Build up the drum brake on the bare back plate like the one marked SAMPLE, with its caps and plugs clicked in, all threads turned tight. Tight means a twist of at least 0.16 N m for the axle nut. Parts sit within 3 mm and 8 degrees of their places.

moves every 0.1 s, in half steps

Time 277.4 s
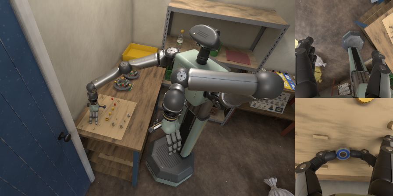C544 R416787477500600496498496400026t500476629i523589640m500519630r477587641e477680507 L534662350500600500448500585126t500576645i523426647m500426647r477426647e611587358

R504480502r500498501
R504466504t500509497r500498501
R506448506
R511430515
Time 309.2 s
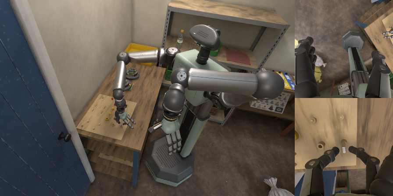C544 R472773449500600501596501473020t500480645i523602629m500518647r477601631e473665513 L534662350500600500448500585126t500576645i523426647m500426647r477426647e611587358

R502512500
R502508502
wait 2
Rt500501500m500498500r500502498
Rt500504500m500495500
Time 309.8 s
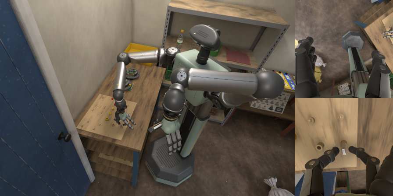C544 R472775449500600500596500473020t500480645i523602629m500518647r477601631e473666513 L534662350500600500448500585126t500576645i523426647m500426647r477426647e611587358

hold
Rt500504500m500495500
Rt500504500m500495500
Rt500504500m500495500
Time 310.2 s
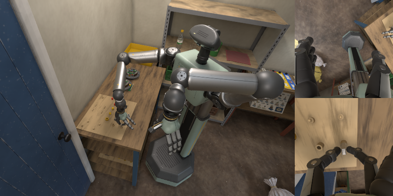C544 R472775449500600500596500473010t500484645i523602629m500513647r477600632e473666513 L534662350500600500448500585126t500576645i523426647m500426647r477426647e611587358

Rt500504500m500495500
Rt500499500m500499499
Rt500504498i500498502m500492496r500502498
Rt500509496i500494505m500485493r500498501
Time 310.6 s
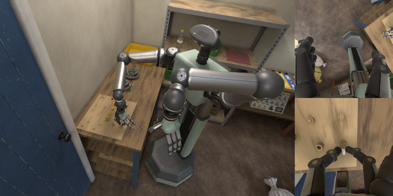C544 R472775449500600500596500473007t500485645i523602629m500511646r477600632e473666513 L534662350500600500448500585126t500576645i523426647m500426647r477426647e611587358

Rt500513494m500482491r500495504
Rt500512495i500494505r500494505
Ri500494505m500483492r500495503
Ri500493505r500497502
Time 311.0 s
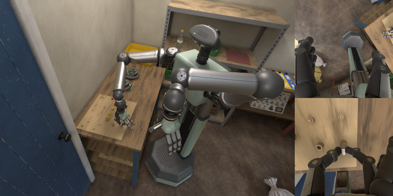C544 R472775449500600500596500473005t500487644i523596635m500509646r477592638e473666513 L534662350500600500448500585126t500576645i523426647m500426647r477426647e611587358

Ri500493505r500497502
Ri500494504r500494503
Ri500494504r500495503
R502494502
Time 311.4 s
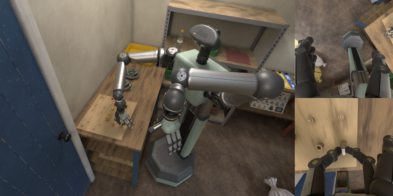C544 R472775449500600500596500473005t500487644i523588640m500509646r477586641e473666513 L534662350500600500448500585126t500576645i523426647m500426647r477426647e611587358

R502492502r500495502
R500490500
R500488500
R502480502r500496502
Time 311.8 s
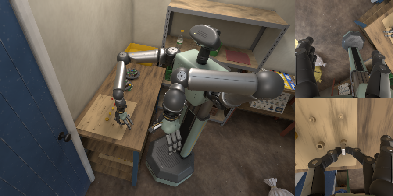C544 R472774449500600500596500473005t500487644i523585642m500509646r477581643e473665513 L534662350500600500448500585126t500576645i523426647m500426647r477426647e611587358

R502464502
R502448504
R503434512500506500500
R502426522500512500500e498458526
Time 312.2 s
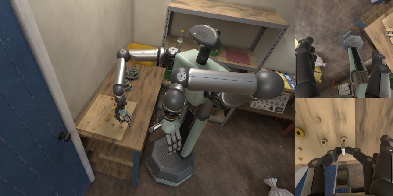C544 R472763450499600500596500472004t500487644i523585642m500509646r477578645e473660517 L534662350500600500448500585126t500576645i523426647m500426647r477426647e611587358

R501432546500522500500e501458548
R505446570502532500500e507456564
R505466592500546500500e516470583
R504484608500556498500e525492600
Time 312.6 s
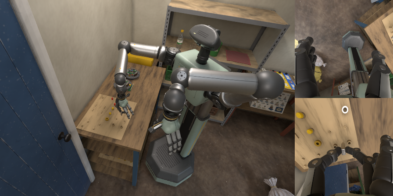C544 R472752464499600500586501449004t500487644i523585642m500509646r477578645e475651532 L534662350500600500448500585126t500576645i523426647m500426647r477426647e611587358

R505494618500562498500e536506610
R505496622500566500500e546508615
R505498624500566500500e558510610
R505498624500566500500e568508607
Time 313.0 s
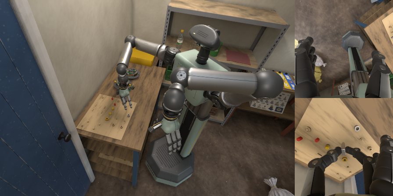C544 R472751491499600500551500414004t500487644i523585642m500509646r477578645e485653558 L534662351500600500448500585126t500576645i523426647m500426647r477426647e611587358

R505500622502566500500
R505498624502568500500
R505498622500566500500
R505498622500566500500
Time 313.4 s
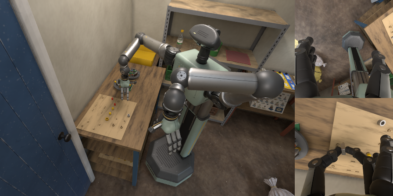C544 R473751519499600501502501400004t500487644i523585642m500509646r477578645e504655580 L534662351500600500448500585126t500576645i523426647m500426647r477426647e610587358

R505498622500568500500
R505498622500568500500
R505500622500568500500
R507500620502566500500e570480531 Le496502500
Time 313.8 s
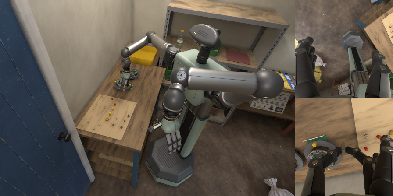C544 R473751546500600500452500412004t500487644i523585642m500509646r477578645e525657593 L534662351500600500448500585126t500576645i523426647m500426647r477426647e610587358

R507498622502566500500e558458522 Le494502500
R505496624502566500500e551456516
R503496624500568500500
R505500622500568500500
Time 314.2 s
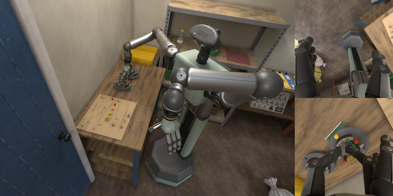C544 R474750574500600501415501448004t500487644i523585642m500509646r477578645e537649597 L534662351500600500448500585126t500576645i523426647m500426647r477426647e610587358

R507510622500566502500
R507520622502566502500
R506534614502562500500e498514500
R504544604500554500500
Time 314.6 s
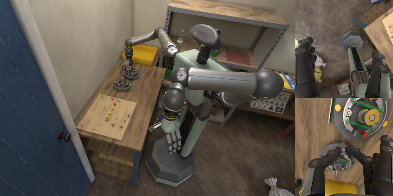C544 R475755601501600502400501495004t500487644i523585642m500509646r477578645e541650598 L534662351500600499448500585126t500576645i523426647m500426647r477426647e610587358

R502546586500544502500
R505540564502532502500
R505526538502520502500
R503512518502510500500
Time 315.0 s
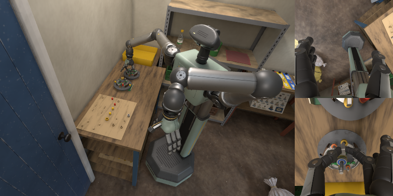C544 R475763616500600502402500520004t500487644i523585642m500509646r477578645e537653597 L534662351500600499448501585126t500576645i523426647m500426647r477426647e610587358

R503504508500504500500
hold
hold
hold
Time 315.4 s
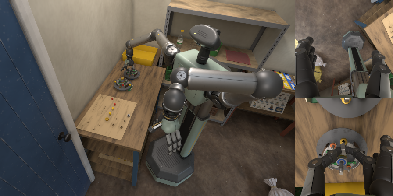C544 R475765617500600502403500523004t500487644i523585642m500509646r477578645e536653597 L534662351500600499448501585126t500576645i523426647m500426647r477426647e610587358

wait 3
R504496498
hold
R504498498
hold
hold
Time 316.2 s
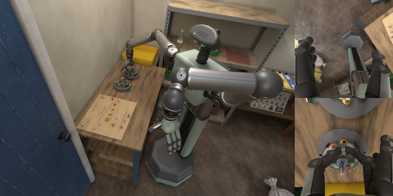C544 R476765617500600502403500523004t500487644i523585642m500509646r477578645e536653597 L534662351500600499448501585126t500576645i523426647m500426647r477426647e610587358

R502500500
R502504502500502502500
R502506500t500512495i500501499m500484493
R502504500
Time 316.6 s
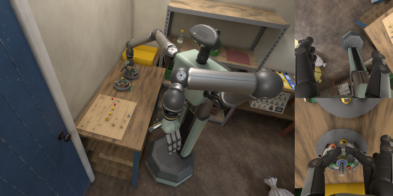C544 R476766617500600502403499524004t500487644i523585642m500509646r477578645e536653597 L534662351500600499448501585126t500576645i523426647m500426647r477426647e610587358

R502504500
R502504500i500498501
R502502498
Ri500496502m500483492
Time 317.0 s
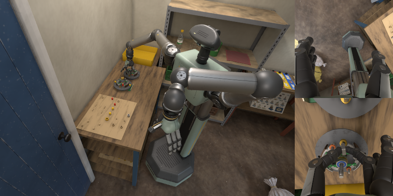C544 R475767617500600502403499524004t500488644i523585642m500510646r477578645e535654597 L534662351500600499448500585126t500576645i523426647m500426647r477426647e610587358

R502502500
R502502500
Ri500498501
hold
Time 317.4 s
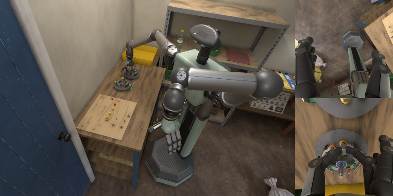C544 R475767617499600502403499524004t500488644i523582644m500510646r477578645e535654597 L534662351500600500448500585126t500576645i523426647m500426647r477426647e610587358

hold
R504498500
R504494500
R504492500
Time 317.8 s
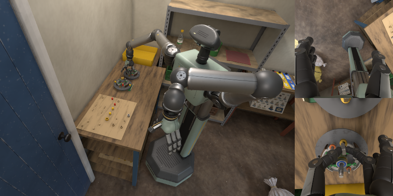C544 R475767617500600502403499524004t500488644i523581644m500510646r477578645e535654597 L534662351500600499448501585126t500576645i523426647m500426647r477426647e610587358

R502490498
R504492498
hold
R502496500
hold
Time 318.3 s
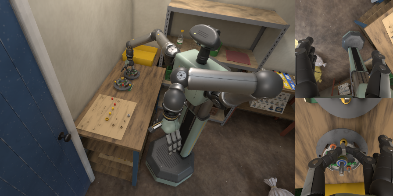C544 R475766617500600502403499524004t500488644i523581644m500510646r477578645e536653597 L534662351500600499448500585126t500576645i523426647m500426647r477426647e610587358

hold
hold
R504498500502500504500
R504498500503500508500
